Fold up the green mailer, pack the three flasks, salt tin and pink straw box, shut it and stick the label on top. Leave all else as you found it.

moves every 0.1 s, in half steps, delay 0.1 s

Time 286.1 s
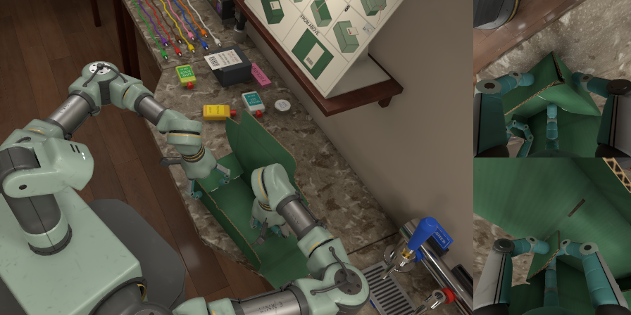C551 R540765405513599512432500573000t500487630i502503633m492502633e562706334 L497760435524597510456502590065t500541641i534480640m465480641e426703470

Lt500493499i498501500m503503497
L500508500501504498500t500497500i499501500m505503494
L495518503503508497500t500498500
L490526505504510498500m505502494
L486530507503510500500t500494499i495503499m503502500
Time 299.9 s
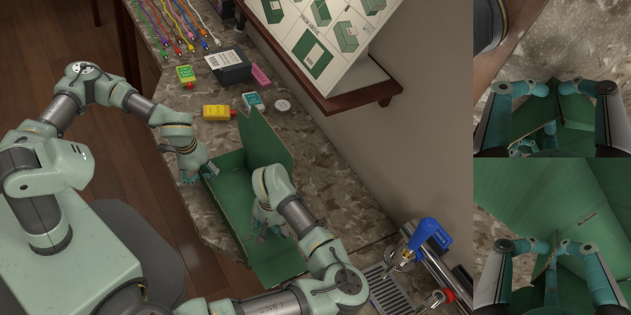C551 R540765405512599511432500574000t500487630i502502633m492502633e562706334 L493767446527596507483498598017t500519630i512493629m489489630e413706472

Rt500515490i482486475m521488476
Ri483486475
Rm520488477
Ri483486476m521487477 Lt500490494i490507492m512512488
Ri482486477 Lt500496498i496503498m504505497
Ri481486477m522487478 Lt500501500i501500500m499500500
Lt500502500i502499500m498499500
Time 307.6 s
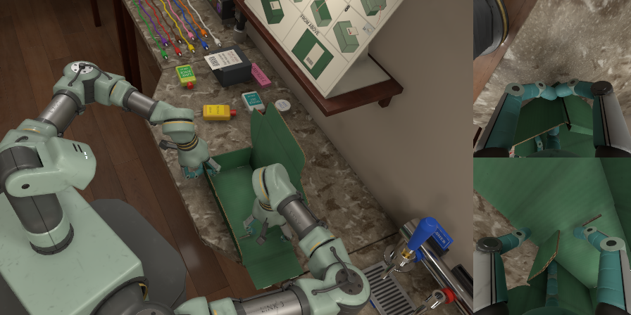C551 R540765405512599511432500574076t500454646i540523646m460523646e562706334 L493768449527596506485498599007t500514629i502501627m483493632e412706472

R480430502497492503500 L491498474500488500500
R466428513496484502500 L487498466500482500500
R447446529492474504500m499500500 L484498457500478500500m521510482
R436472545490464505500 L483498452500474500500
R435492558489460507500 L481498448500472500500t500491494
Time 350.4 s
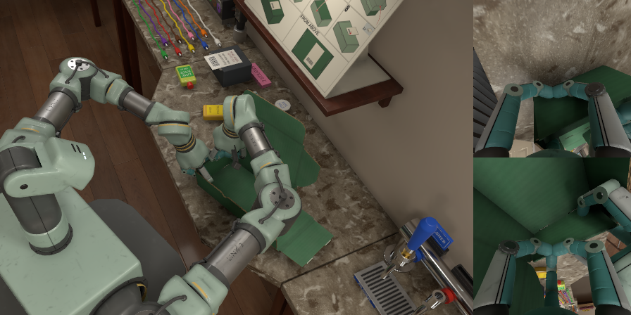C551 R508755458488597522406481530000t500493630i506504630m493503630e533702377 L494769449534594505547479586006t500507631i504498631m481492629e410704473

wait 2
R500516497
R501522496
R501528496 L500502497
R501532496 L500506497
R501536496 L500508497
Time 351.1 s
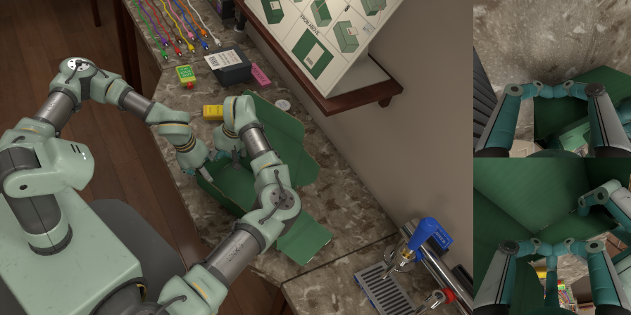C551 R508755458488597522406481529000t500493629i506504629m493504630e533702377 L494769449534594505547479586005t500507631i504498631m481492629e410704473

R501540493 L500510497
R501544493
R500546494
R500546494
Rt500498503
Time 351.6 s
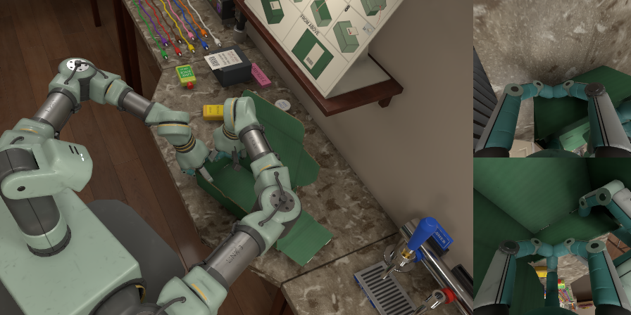C551 R508756458488596524406481529000t500494628i506505628m492505628e533703376 L494769449534594505546478586005t500507631i504498631m481492629e410704473

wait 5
R501546493m501497503
R501550493
R501552493
R502554491m501496503
hold
Rm501496503
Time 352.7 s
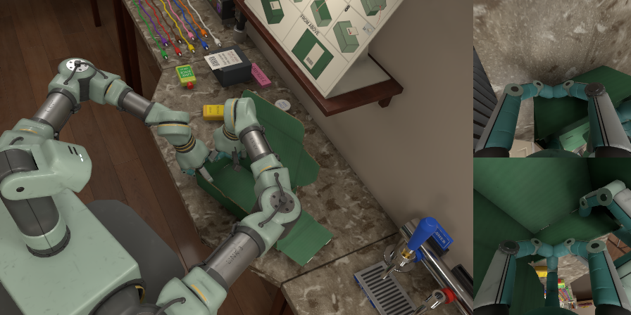C551 R508756458487596524406480529000t500494628i506505628m492505628e534703376 L494769449534594505546478586005t500507631i504498631m481492629e410704473

R501554493
hold
hold
Lt500486489i478512479m518507488
Rm501495503 Li479512480m517507489
Lt500487490i480511481m516506490
hold
Li481511482
Rm502495503 Lt500488491m515506491
Li481511483
Lm515505491
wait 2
Rt500497504m502494503
Lt500489492i482510484m513505492
Lt500490492i483509485m513504493
Lt500490493i484509486m512504493
Lm512503494
Lt500491493i484509487m511503494
Ri501499503
Li485509487
Lt500491494
hold
Rm503493503 Li485508488
hold
Lm510503495
Lt500492495i486508489m509502496
Li487507490
Lt500493495m508501496
hold
Lm508501497
Li488507491
hold
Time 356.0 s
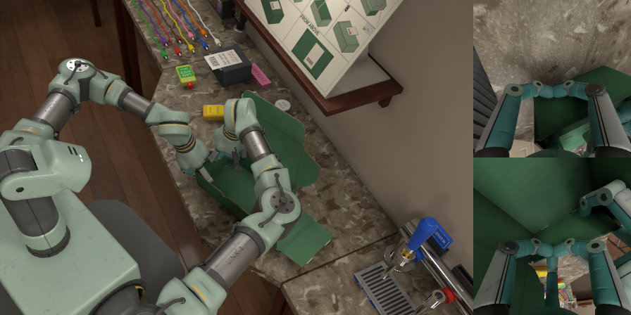C551 R508756458487596524406480529000t500494628i506505627m492505628e534703376 L494769449534594505546479586006t500508631i504498632m481492629e411704473

Lt500493496
Lm507501497
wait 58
Lt500494496i489506492m506500498
Lt500495497i490506493m505500499
Li491505493m505499499
Lt500496497i491505494m504499499
hold
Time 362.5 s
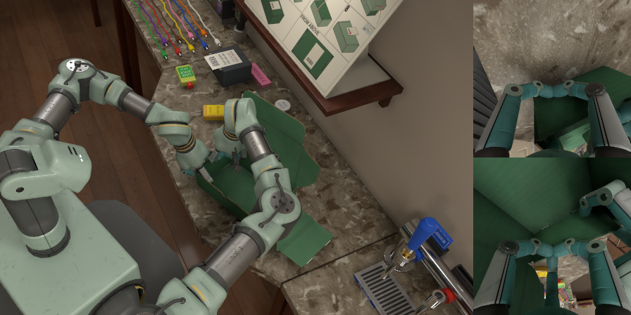C551 R508756458487596524406480529000t500494628i506505627m492505628e534703376 L494769449534594505546479586006t500508631i504498632m481492629e411704473

Li492505494
Lm504499500
hold
Lt500496498m503499500
hold
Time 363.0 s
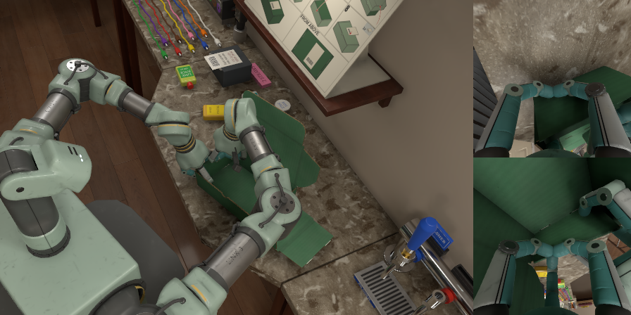C551 R508756458487596524406480529000t500494628i506505627m492505628e534703376 L494769449534594505546479586006t500508631i504498632m480492629e411705473

hold
hold
hold
Li492505495
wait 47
Ri501498503
hold
Rt500498504
hold
hold
hold
hold
hold
hold
hold
hold
hold
hold
hold
hold
hold
hold
hold
hold
hold
hold
hold
hold
hold
hold
hold
hold
hold
hold
hold
Ri501499503
hold
hold
hold
hold
hold
hold
hold
hold
hold
hold
hold
R502548494 Lm503498500
R502542494 Lt500497498i494504495m502498500
R502536494 Li494503496m501498501
R500530494 Lt500498499i495503496m501498501
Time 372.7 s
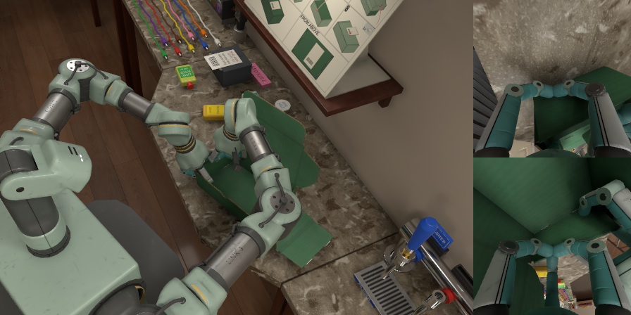C551 R508756457487596524406480529000t500493628i506505627m493505628e534703376 L494769449534594505546479586007t500508632i504498633m480491630e411705473

R500530494
Ri501499503 Lm501498500
Li496503497
hold
Li495503497m502499500
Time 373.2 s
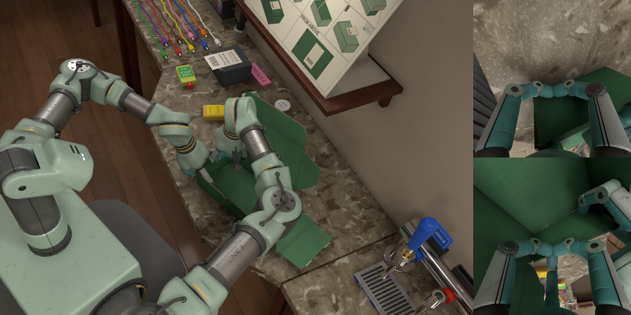C551 R508756457487596523406481529000t500493629i506504628m493504629e534702376 L494770449534594505546479586008t500509632i503497633m479490631e411705473

hold
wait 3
R500538494 Lt500497498i494504496m503499499
R501546496 Lt500496497i493505494m504500498
R501552496
R501558496 Lt500495497
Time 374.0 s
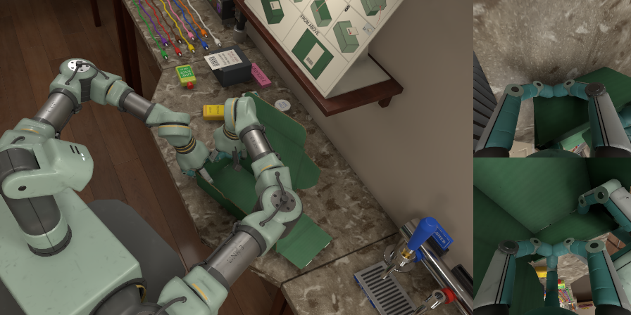C551 R508756457487596523406481529000t500493629i506504629m493504629e534702376 L494770449534594505546479586008t500509632i503498633m480491630e411705473

Rt500498503 Lm504500499
R500558494t500498503
Li492505494
hold
hold
hold
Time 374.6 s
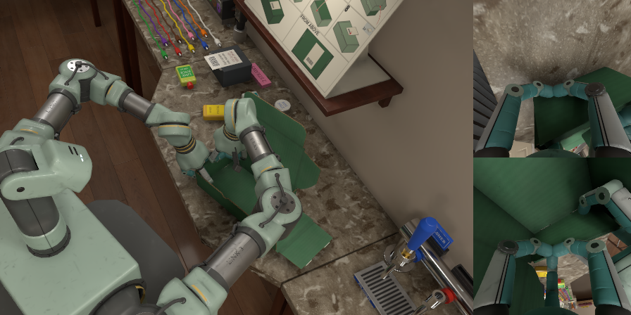C551 R508756457487596524406480529000t500493628i506504628m493504628e534703376 L494770449534594505546479586007t500508632i503498633m480491631e411705473

hold
hold
hold
hold
hold
hold
hold
hold
hold
hold
hold
hold
hold
Rt500499504
hold
hold
hold
hold
hold
hold
hold
hold
Ri501498503
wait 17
Ri500498503
hold
hold
hold
hold
hold
L500502497501486498500
L500502497501472498500
L500500494501458498500
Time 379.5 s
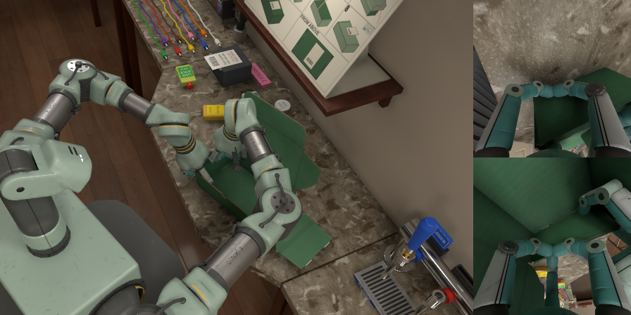C551 R508756457487596524406480529000t500493628i506504628m493504628e534703376 L494770449533594506543479588007t500508632i503498633m480491631e411705473

L501500496500454500500
L501500496500458500500
L501500496500468500500
hold
L501500498
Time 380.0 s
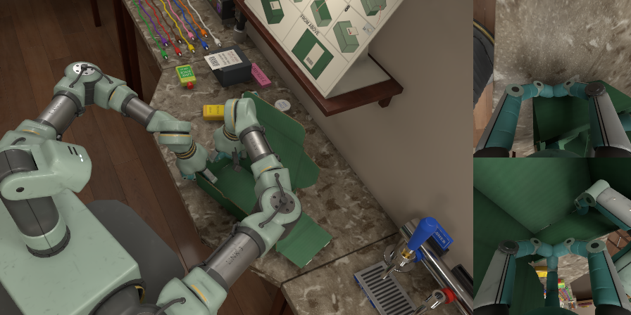C551 R508756458487596524406480529000t500493628i506504628m493504628e534703376 L493770448530594515517479596006t500508632i503498633m481490630e414706472

hold
Lt500498499i495503497m499499501
R502500501500500500500 L502500501t500499499i496502497
hold
Rt500499503 Li496501497
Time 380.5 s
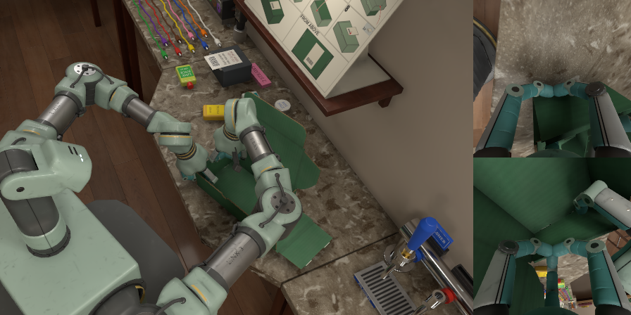C551 R508756457487596524406480529000t500493629i507504629m494503629e534703376 L494770448530594516516479596008t500509633i503498633m480489631e415707472

hold
hold
R500514494 L498498496500498500500t500499499
R500522494496500499500 L500498494
R500532494m500496500 L500498494500498500500
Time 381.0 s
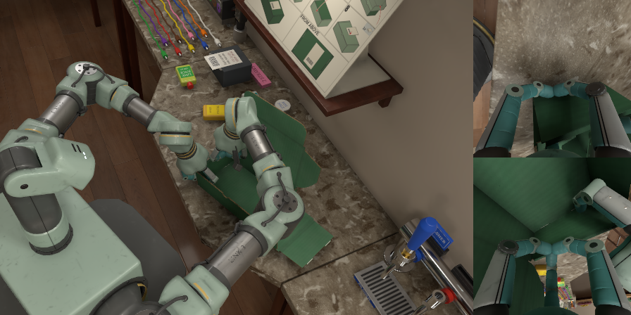C551 R508755458487596525406480528000t500491631i507503631m494502631e535703375 L494770449530594516516479596009t500509632i503497633m480489632e414706472

R500538494493500499500
R500546494t500500501m500497500
R499552492493502499500
R499560492491502498500 Lt500499499i498499498
R501564490t500499502
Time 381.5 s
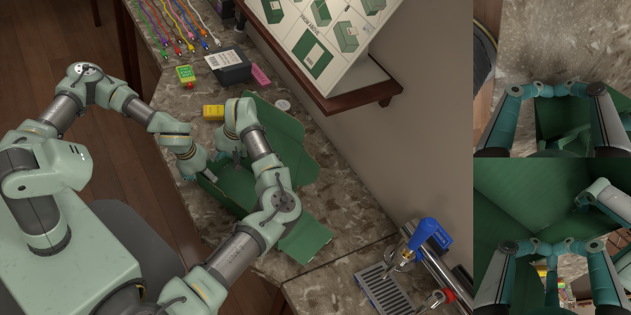C551 R508756458487596524406480529000t500492629i507504629m494504629e534703376 L493770448530594516515479597008t500510632i503498633m480489632e415706472

R498564490 Lt500499500i501498499m502501501
Lt500498500m503502501
R498562490 Li500498500m503502501
Lt500498500i499499500m499499500
Rt500501500i499498499m506491498 Lt500497500i500499500
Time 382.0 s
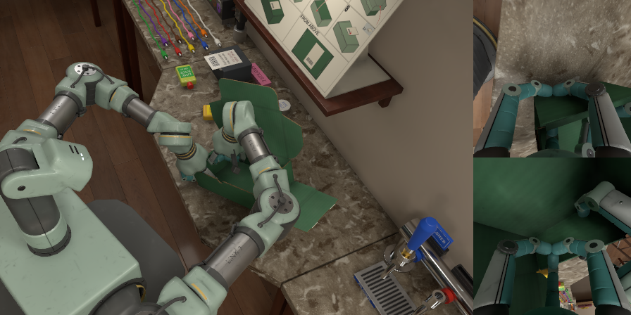C551 R508762457488597522406481529001t500491631i507503631m492504631e533705376 L493770448530594515515479597009t500509632i506495633m482490633e415707472

L501498496503500500500t500500499i498501498m503501499
Ri499499499 Lt500499497i496504495m506503497
Rm503498498 L497496495t500500498i497504496m505503498
Ri499499500 Lt500498499i496503497m506503498
R508490494 Lt500497499i495503497m506503497
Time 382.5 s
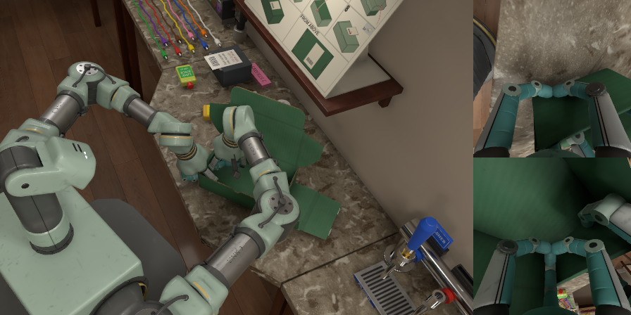C551 R508764457488597521406482530001t500490632i507503631m493501632e533707376 L494770448530594516515479597008t500508631i505496632m482490632e415706472

R520478486 Lt500496499i494504497m507503497
R531454476 Lt500496498i494504496m507503496
R534430469i499498499
R533414457499502502500 L498496496
R533408439499506504500t500501500i502501501m501500500 L497496495500504500500
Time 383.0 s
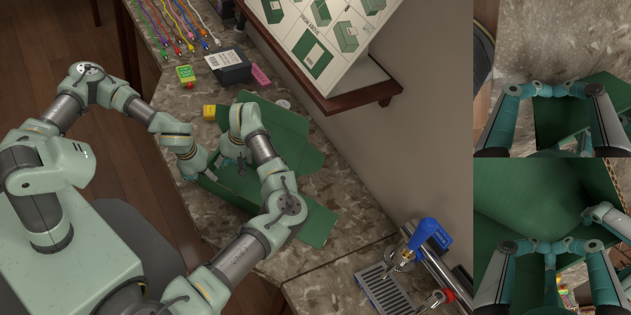C551 R513757454488597521406482530001t500490632i507502631m492501632e536703374 L494770448530594516515479596007t500508632i505497632m482490633e415706472

R533420418501512508500t500502500i501500501 L495498493500510500500
R531442398503518515500 L494498492500518500500
R530460384503522518500t500503500i499499501m501499500 L491498489500524500500
R529474375503524521500 L489496488501528498500
R529478373503526521500t500499499i502501499m500499499 L488496490501528498500
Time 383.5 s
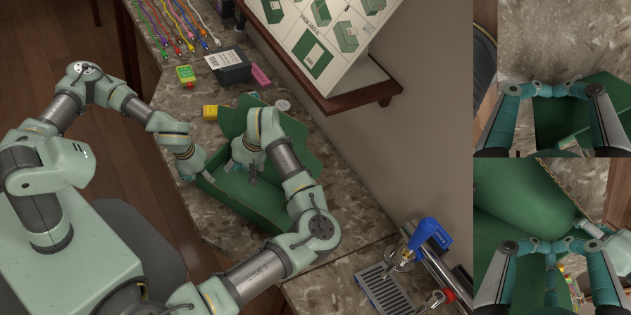C551 R519744437483596524412474539001t500491633i508503633m492502633e550698359 L493770447531594513525479595007t500508632i505497632m482490633e413706472

R527480371502526523500t500501498i499499498m503497497 L488496490500526500500
R526480373500526521500 L491496489500522500500
R528482374500526521500i498499499 L494496492500516500500
R525482380502524520500i498499499 L495496493500512500500
R520484386502524520500
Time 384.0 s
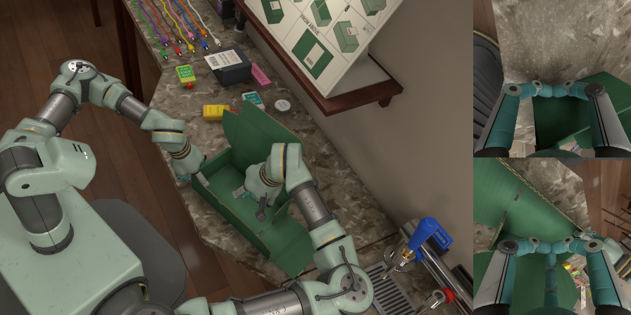C551 R524740412474592529425462554001t500490633i508502632m493501633e562704333 L491770446533594508539478590007t500508632i505497632m482490633e410706473

R508486397501522517500
R494490411503520515500i498498499 L498498499
R481492426501516514500
R474496441501514511500t500502499
R475496458501510508500i499499499
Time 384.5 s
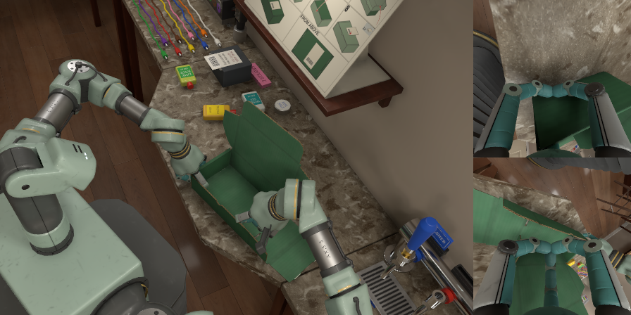C551 R525738393469588535438453563001t500490633i507502632m493501633e566708311 L491770445533594508541478589007t500508632i505497632m482490633e409706473

R482498477500506506500
R491498489
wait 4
R497498500 L497496497
L496496499
hold
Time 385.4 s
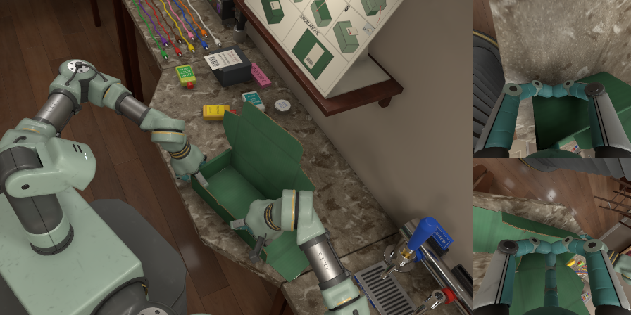C551 R522738389467587537442451565001t500490633i507502632m493501633e566710306 L491770445533594508541478589007t500508632i505497632m482490633e409706473

hold
hold
Rm502498498 L503494503
Rt500496499i505502500m496502499 L508488506t500504504i502499503m501500502
Rt500485501i515508501m485508500 L509464508t500523512i520489511m489493509
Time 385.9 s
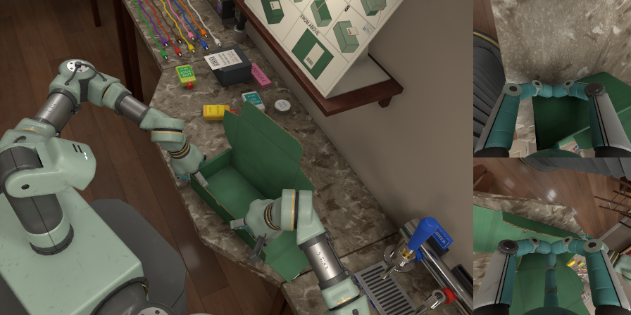C551 R522738390467587537442451565001t500490633i507502632m492501633e566710306 L491770446533594508541478589007t500508632i505497632m482490633e409706473

Rt500479500i521512501m478512500 L508438506t500531514i531482512m482489511
Rt500481501i518511501m481512501 L508406506t500532510i531482510m479488510
R497500497m489508500 L509388505499496502500i520488505m486492506
R497514497t500496500i504504500 L520392498496486507500
R495530496m499502500 L529410490493474512500e563434490
